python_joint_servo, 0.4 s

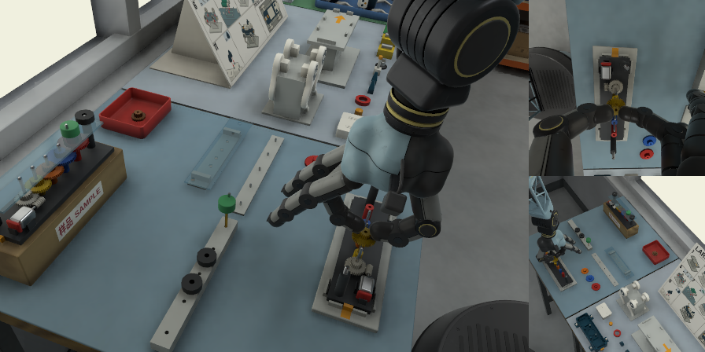R joints -14 37 7 128 -20 14 43, 539 167 71, 4 0 -100, 100 -6 4, 6, tips 0 -17 158, 30 111 167, 0 12 160, -30 111 168. Torso joints 546. Camera 595 589 502, 15 -74 -66, -96 -26 8
arm.servo_j([-0.245, 0.642, 0.114, 2.236, -0.358, 0.240, 0.746])
arm.gripper.move(0.006)
arm.move_thumb(0.000, -0.017, 0.158)
arm.move_index(0.030, 0.111, 0.167)
arm.move_middle(0.000, 0.012, 0.160)
arm.move_ring(-0.030, 0.111, 0.168)
torso.move(0.546)

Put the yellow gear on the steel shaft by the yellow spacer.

arm.servo_j([-0.268, 0.686, 0.087, 2.230, -0.364, 0.199, 0.754])
arm.gripper.move(0.000)
arm.move_thumb(0.000, -0.015, 0.157)
arm.move_middle(0.000, 0.010, 0.159)
arm.move_ring(-0.030, 0.110, 0.168)
